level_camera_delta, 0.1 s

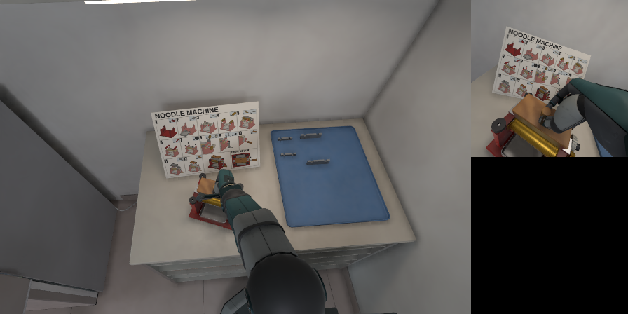R -65 822 384, -36 93 8, 19 -1 98, 5, tips 16 35 124, 15 66 125, 7 45 63. Base. Camera 1012, 0 85 53, 100 0 0

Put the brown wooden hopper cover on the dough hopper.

R500501500500500500499t500499500i500501500m500500500
